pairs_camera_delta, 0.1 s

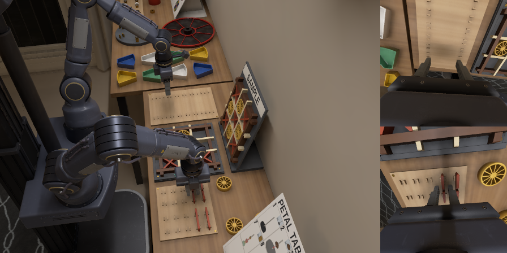R 10 224 1247, 3 69 72, 99 -11 7, 22. L -97 -166 1508, 3 70 72, 18 70 -69, 64. Base. Camera 1073, -3 -70 -72

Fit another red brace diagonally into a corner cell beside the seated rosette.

R: position x=+0 y=+0 z=+0 rotation rx=+0.0 ry=+0.1 rz=-0.1 grip=-22 | L: position x=+0 y=+0 z=+0 | base forward=+0 left=+0 turn_left=+0.0
